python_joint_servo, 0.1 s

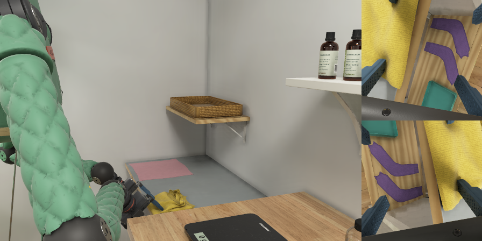R joints 17 43 -80 120 -19 -59 -6, 450 -52 781, 65 29 -71, 73 5 68, 109. L joints -18 24 -39 120 -19 -53 -39, 443 50 781, 68 -20 -71, -73 -5 -68, 110. Torso joints 893. Base. Camera 208 -1131 1360, 32 93 -18, 95 -32 0
right.servo_j([0.298, 0.753, -1.402, 2.101, -0.324, -1.023, -0.098])
right.gripper.move(0.109)
left.servo_j([-0.318, 0.415, -0.678, 2.103, -0.329, -0.919, -0.686])
left.gripper.move(0.110)
torso.move(0.893)
base.move(0.000, 0.000, 0.000)

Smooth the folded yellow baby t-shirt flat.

right.servo_j([0.275, 0.743, -1.398, 2.104, -0.355, -1.053, -0.082])
right.gripper.move(0.108)
left.servo_j([-0.328, 0.425, -0.683, 2.106, -0.339, -0.898, -0.686])
left.gripper.move(0.109)
